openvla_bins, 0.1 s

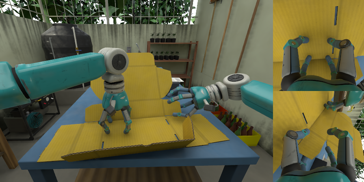R 142 52 475, -89 31 34, -13 -88 46, 63, tips 0 -39 123, 38 0 123, 0 38 123, -39 0 123. L -65 115 414, 0 93 37, -68 28 -68, 64, tips 0 39 123, 41 0 123, 0 -39 123, -39 0 123. Base. Head 0 22. Camera 277, 0 -93 -38

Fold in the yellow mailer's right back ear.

128 128 128 128 128 128 129 128 128 128 128 128 128 128 128 128 128 128 128 128 128 128 128 128 128 129 128 128 128 127 128 127 128 128 128 128 128 128 128 128 128 128 128
